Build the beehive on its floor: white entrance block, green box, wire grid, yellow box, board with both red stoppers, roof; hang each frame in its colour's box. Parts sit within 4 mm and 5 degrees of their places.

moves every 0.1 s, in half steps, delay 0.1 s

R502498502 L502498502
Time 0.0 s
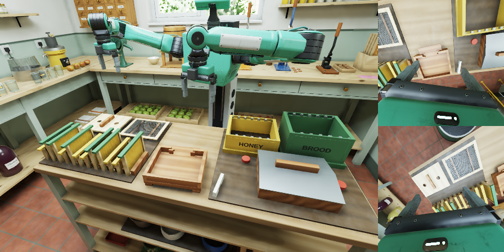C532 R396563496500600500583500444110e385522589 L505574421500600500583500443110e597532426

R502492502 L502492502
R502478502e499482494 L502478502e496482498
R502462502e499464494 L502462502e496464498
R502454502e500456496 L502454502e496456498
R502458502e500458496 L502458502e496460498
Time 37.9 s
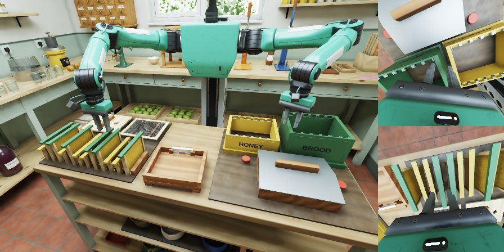C532 R407605418500600500404500528031e397524508 L604605418499600499427500568031e672532484

L604496501500472498500
L602494501500474500500
L602494501500474500500
L602494501500474498500
L602494501500474498500
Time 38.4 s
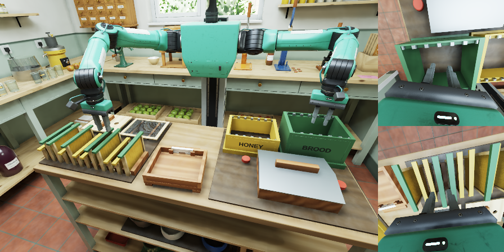C532 R407604418500600500404500528031e397524508 L634604418499600499411500546031e681539500

L598496502500474498500
L585496503500476500500
L558496503500484500500
L532496503500492498500
L512496501500496498500
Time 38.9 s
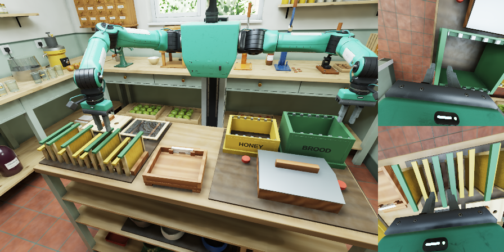C532 R407604418500600500404500528031e397524508 L656604418499600500404499528031e684543507

L504498502
hold
hold
hold
hold
L498496502
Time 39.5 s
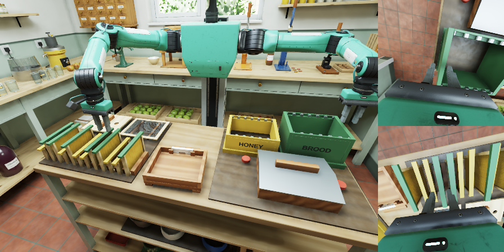C532 R407604418500600500404500528031e397524508 L657604418500600500404500527031e684543507

hold
L496496502
L494496502
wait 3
L496504504
L494510504
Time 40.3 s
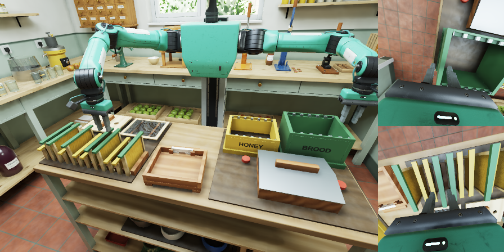C532 R407604418500600500404500528031e397524508 L656604418500600500404500527031e684543507

L492512505
L492512503
L494518502
L498526502
L498534502
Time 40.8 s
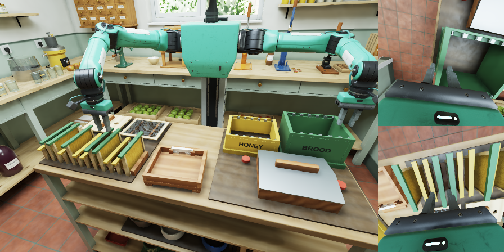C532 R407604418500600500404500528031e397524508 L655609418500600500404500527031e684543506

L498540502
L500538502
L500528502
L498514504
hold
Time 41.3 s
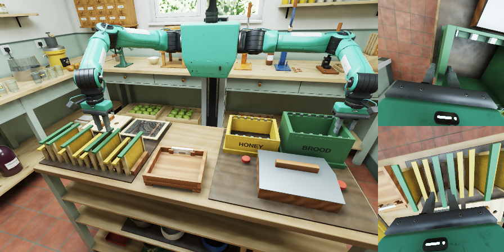C532 R407604418500600500404500528031e397524508 L655619418500600500404500527031e683543505

hold
L498496502500500500470
hold
hold
hold
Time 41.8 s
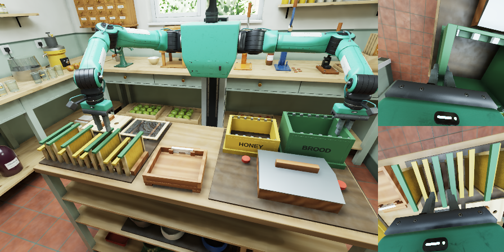C532 R407604418500600500404500528031e397524508 L655619418500600500404500527014e683543505

hold
hold
L498482502
L498464502
L496432502
L496404504
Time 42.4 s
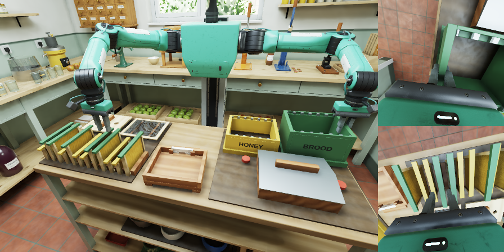C532 R407605418500600500404500528031e397524508 L655612418502600500404502527014e684543506

L496394504
L494402502
L486426501
L472454498
L443474493
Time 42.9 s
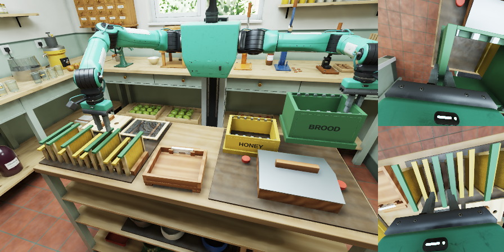C532 R407604418500600500404500528031e397524508 L653591418502600499404502527014e684542506

L417486489e480474456
L403494488501500506500e476468450
L397494487
L399492486502500504500
L399494486502500504500
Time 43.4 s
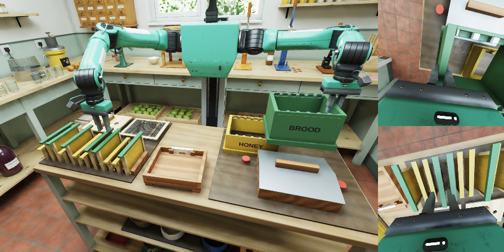C532 R407605418500600500404500528031e397524508 L627590413501600499403501525014e677534492

L397494487
L397494487500500504500e452472434
L397492487e446470432
L397492487501500506500e442472435
L399494486
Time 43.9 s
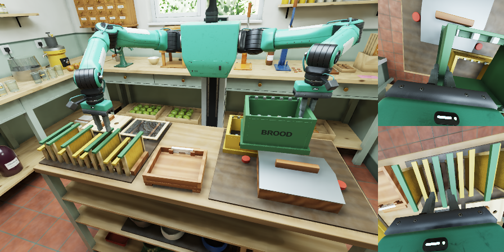C532 R407605418500600500404500528031e397524508 L599590408501600499403501524014e664527475

L399494486500500504500
L397494487500500504500
L399494486
L399492486500500504500e423488444
L399492486e417486447
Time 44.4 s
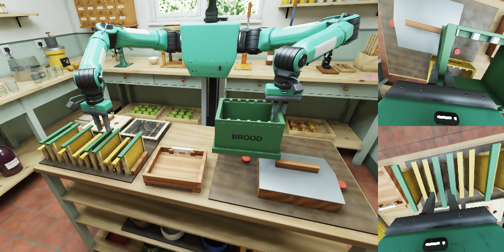C532 R407605418500600500404500528031e396524508 L571590404501600500403502523014e645522459

L399494486501500506500e416490451
L399494486
L400494486500498504500
L400494486
L399498486
